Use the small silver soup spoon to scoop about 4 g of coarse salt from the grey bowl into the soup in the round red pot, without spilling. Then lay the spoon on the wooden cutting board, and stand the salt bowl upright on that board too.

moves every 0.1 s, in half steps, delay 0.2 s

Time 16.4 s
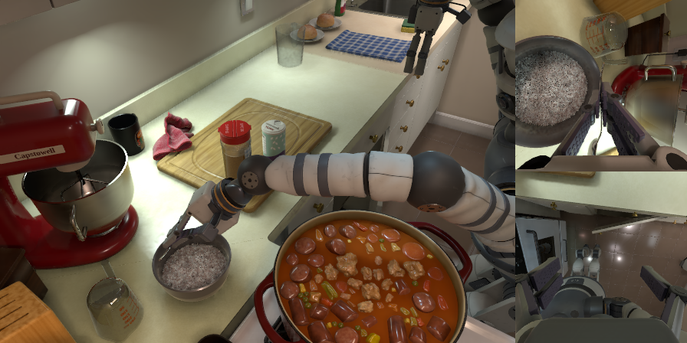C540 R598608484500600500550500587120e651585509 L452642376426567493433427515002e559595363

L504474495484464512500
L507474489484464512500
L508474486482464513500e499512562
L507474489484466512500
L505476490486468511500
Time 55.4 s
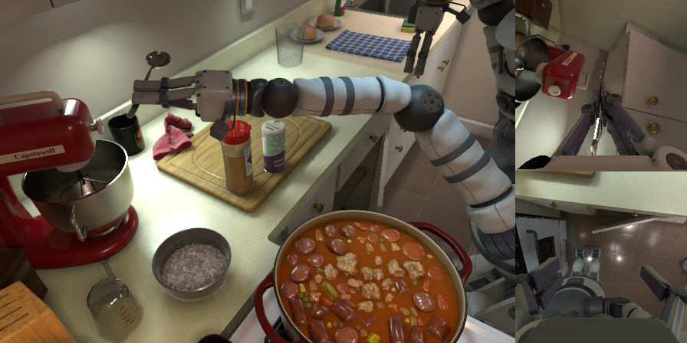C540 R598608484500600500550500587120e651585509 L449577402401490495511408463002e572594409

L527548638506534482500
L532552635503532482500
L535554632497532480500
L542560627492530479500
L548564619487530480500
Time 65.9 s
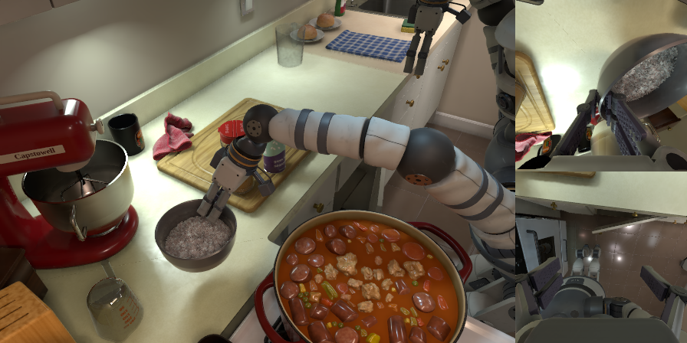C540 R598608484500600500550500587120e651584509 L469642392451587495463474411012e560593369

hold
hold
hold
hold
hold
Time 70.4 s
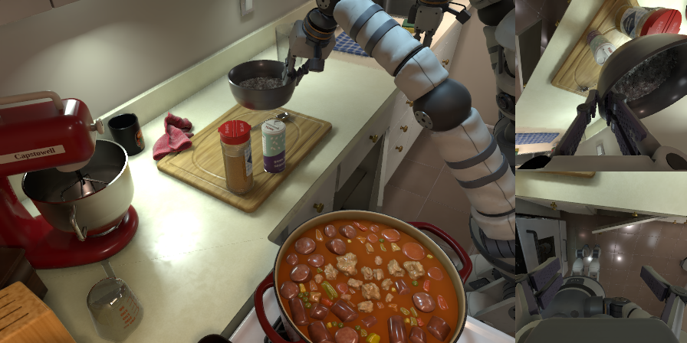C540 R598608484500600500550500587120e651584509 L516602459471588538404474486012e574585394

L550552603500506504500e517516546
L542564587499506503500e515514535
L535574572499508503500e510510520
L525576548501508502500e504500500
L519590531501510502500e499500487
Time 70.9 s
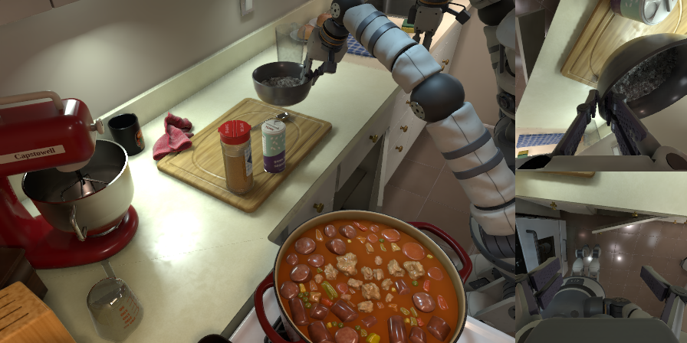C540 R598608485500600500550500587120e652584509 L529618485474588540404474492012e577589407

L507594512501510502500e488500477
L499588498499508503500e488498472
L494580487499506503500e485498476
L492572484499506503500e487500480
L493562485
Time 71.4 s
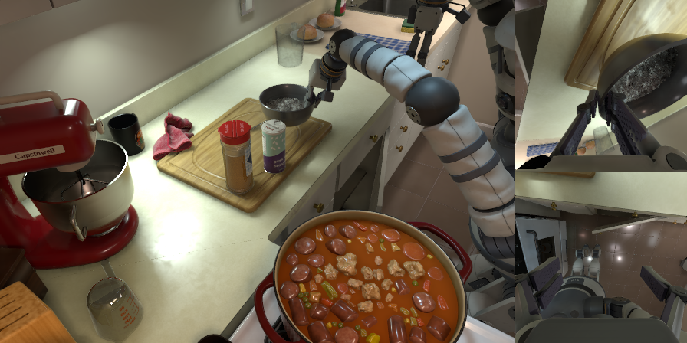C540 R598608484500600500550500587120e651584509 L532640489478587543403475501012e574590403

L494548490498502504500
L496528493
L498518497
L496510498
L497504499
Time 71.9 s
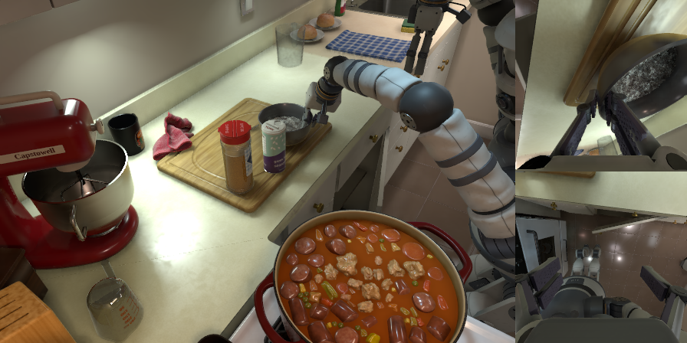C540 R598608485500600500550500587120e651585509 L530652487479588543403475503012e571591402

hold
hold
hold
hold
hold
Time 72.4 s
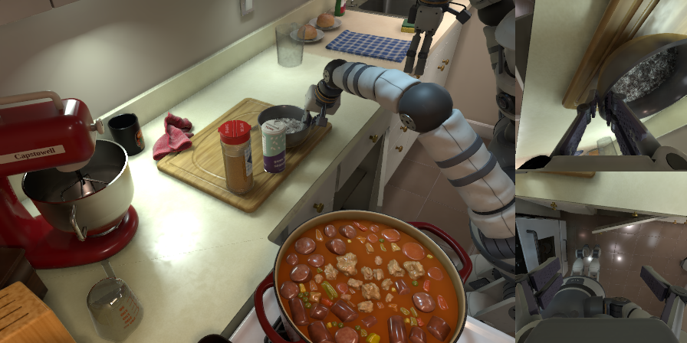C540 R598608485500600500550500587120e651585509 L530653487478587543403474503012e571591402

hold
L500502500503500501518
hold
hold
hold
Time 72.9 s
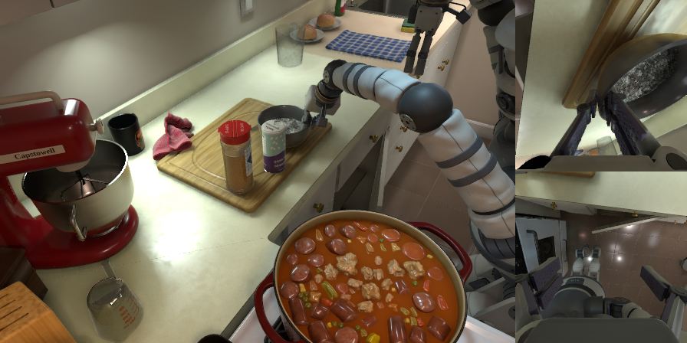C540 R598608484500600500550500587120e651585509 L530653487478587545403475503012e571591401

hold
hold
L501496497
L503488493
L505476490
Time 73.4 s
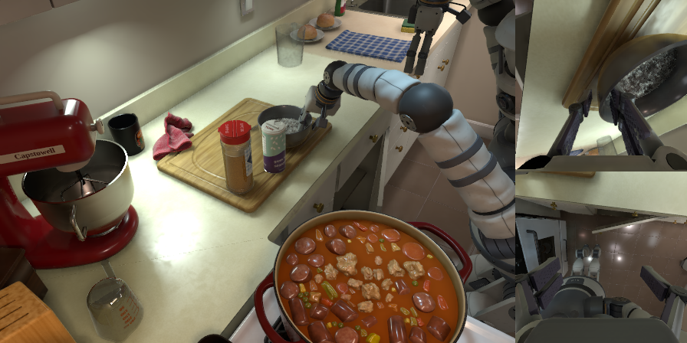C540 R598608484500600500550500587120e651585509 L530653487478587545403474503030e571591401

L508464483
L509452480
L509440480
L506434487500500500520
L502432492
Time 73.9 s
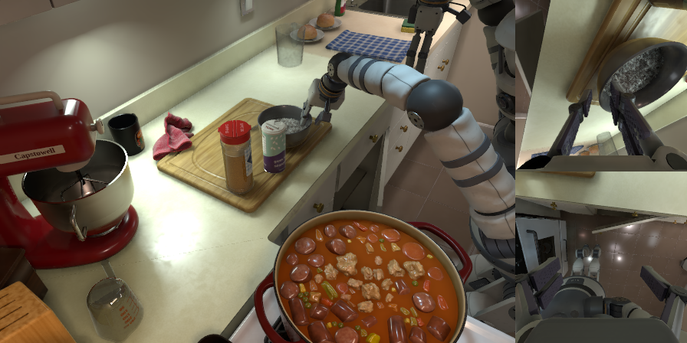C540 R598608484500600500550500587120e651585509 L532644483478587545404474503030e573587397

L499438498
L497450502
L498468504
hold
hold
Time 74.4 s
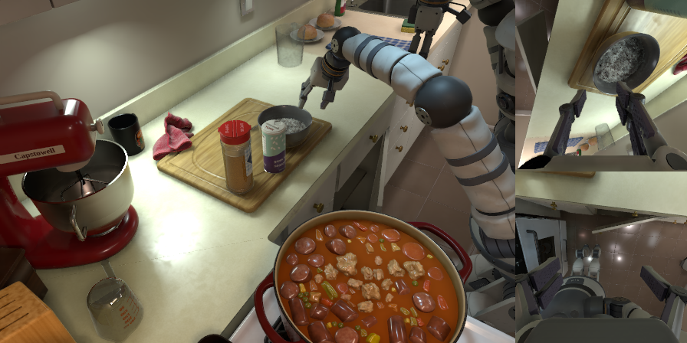C540 R598608484500600500550500587120e651585509 L532631482478587545404474503050e575585396

L498500501
hold
hold
hold
hold
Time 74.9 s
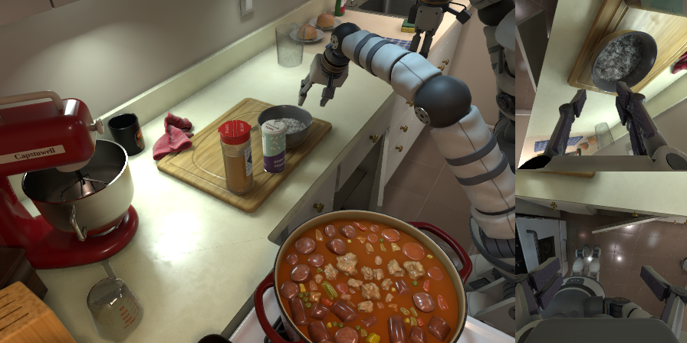C540 R598608484500600500550500587120e651585509 L531630483478587545404474503050e575586397

hold
hold
hold
hold
hold
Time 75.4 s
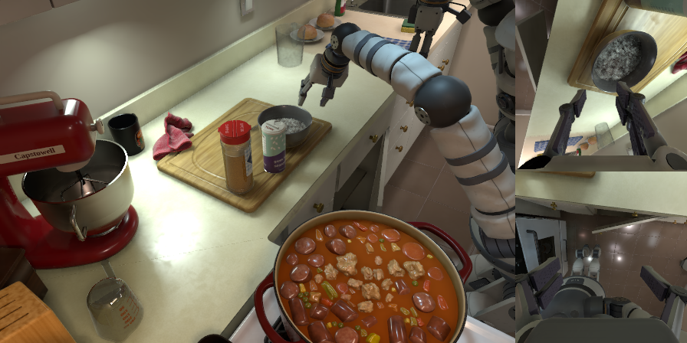C540 R598608484500600500550500587120e651585509 L531630483478587545404474503050e575586397

hold
hold
hold
hold
hold
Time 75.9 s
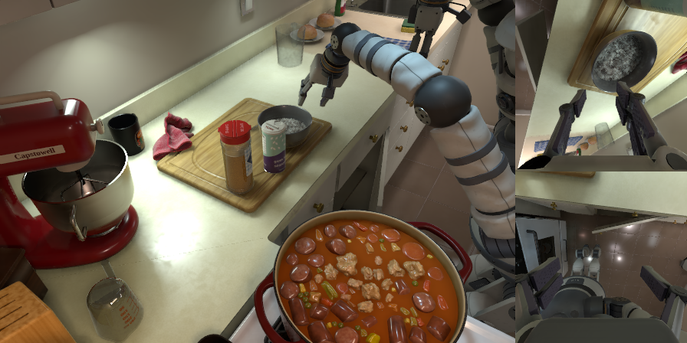C540 R598608484500600500550500587120e651585509 L531630483478587545404474503050e575586397

hold
hold
hold
hold
hold
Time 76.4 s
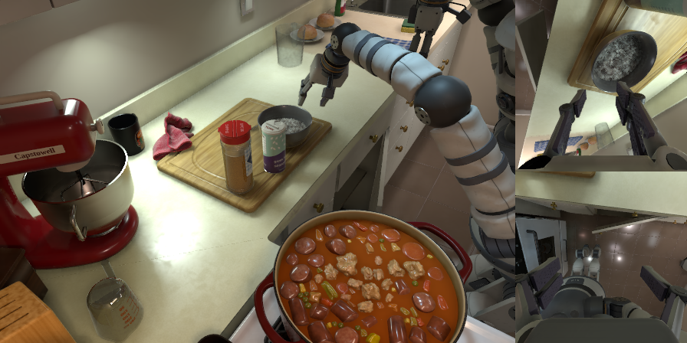C540 R598608484500600500550500587120e651585509 L531630483478587545404474503050e575586397

hold
hold
hold
hold
hold
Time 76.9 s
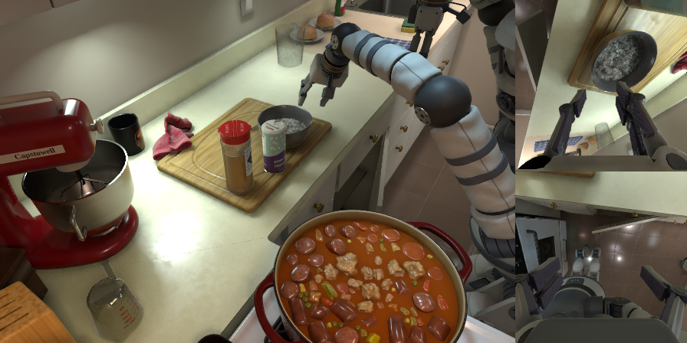C540 R598608484500600500550500587120e651585509 L531630483478587545404474503050e575586397

done
